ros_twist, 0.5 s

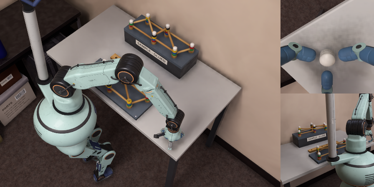R 331 -417 15, 0 0 -100, 70 71 0, 37, tips 0 -26 133, 23 13 133, -23 13 133. Base. Camera -190 -947 1576, 29 47 -83, 84 -53 -1

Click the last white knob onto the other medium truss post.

twist: {linear: {x: 0.000, y: 0.000, z: -0.021}, angular: {x: -0.01, y: 0.00, z: 0.00}}
gripper: {position: 0.005}
thumb: {thumb_x: 0.000, thumb_y: 0.010, thumb_z: -0.008}
index: {index_x: -0.019, index_y: -0.012, index_z: -0.014}
middle: {middle_x: 0.020, middle_y: -0.012, middle_z: -0.014}
cmd_vel: {linear: {x: 0.000, y: 0.000}, angular: {z: 0.000}}
